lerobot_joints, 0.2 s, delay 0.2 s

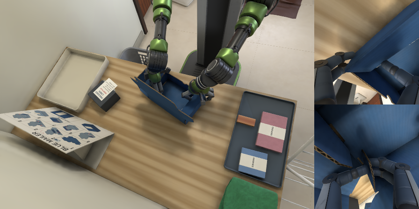R joints -19 9 74 -23 -94 -28, 532 -115 30, 38 10 -92, 54 78 31, 0, tips 0 -3 123, 12 9 130, -12 11 129. L joints -9 1 83 36 -62 116, 494 98 37, 1 -1 -100, 47 -88 2, 52, tips 0 40 131, 12 -32 138, -12 -27 131. Torso joints 761. Base. Camera 857 230 884, -28 -33 -90, -43 88 -19
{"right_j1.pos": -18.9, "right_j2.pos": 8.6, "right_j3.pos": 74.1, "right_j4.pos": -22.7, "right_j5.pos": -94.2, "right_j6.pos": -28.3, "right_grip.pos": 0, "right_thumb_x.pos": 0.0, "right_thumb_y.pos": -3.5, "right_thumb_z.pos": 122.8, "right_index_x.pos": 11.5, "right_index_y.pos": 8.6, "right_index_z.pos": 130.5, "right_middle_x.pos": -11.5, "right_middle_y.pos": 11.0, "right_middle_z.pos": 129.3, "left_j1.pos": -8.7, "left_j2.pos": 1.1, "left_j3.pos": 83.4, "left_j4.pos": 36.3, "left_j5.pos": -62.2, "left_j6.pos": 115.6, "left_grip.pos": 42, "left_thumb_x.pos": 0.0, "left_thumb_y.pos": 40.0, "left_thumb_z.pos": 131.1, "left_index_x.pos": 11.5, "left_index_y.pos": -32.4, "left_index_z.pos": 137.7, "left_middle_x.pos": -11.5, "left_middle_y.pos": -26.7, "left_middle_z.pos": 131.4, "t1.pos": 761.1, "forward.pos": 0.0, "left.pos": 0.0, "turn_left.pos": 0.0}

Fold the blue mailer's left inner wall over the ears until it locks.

{"right_j1.pos": -18.1, "right_j2.pos": 9.1, "right_j3.pos": 72.0, "right_j4.pos": -22.3, "right_j5.pos": -92.8, "right_j6.pos": -28.2, "right_grip.pos": 0, "right_thumb_x.pos": 0.0, "right_thumb_y.pos": 9.2, "right_thumb_z.pos": 115.1, "right_index_x.pos": 11.5, "right_index_y.pos": -8.8, "right_index_z.pos": 119.9, "right_middle_x.pos": -11.5, "right_middle_y.pos": -6.9, "right_middle_z.pos": 121.1, "left_j1.pos": -9.7, "left_j2.pos": 2.0, "left_j3.pos": 82.6, "left_j4.pos": 34.7, "left_j5.pos": -62.3, "left_j6.pos": 117.6, "left_grip.pos": 30, "left_thumb_x.pos": 0.0, "left_thumb_y.pos": 17.8, "left_thumb_z.pos": 123.0, "left_index_x.pos": 11.5, "left_index_y.pos": -22.4, "left_index_z.pos": 133.8, "left_middle_x.pos": -11.5, "left_middle_y.pos": -20.4, "left_middle_z.pos": 127.3, "t1.pos": 760.5, "forward.pos": 0.0, "left.pos": -0.1, "turn_left.pos": 0.0}
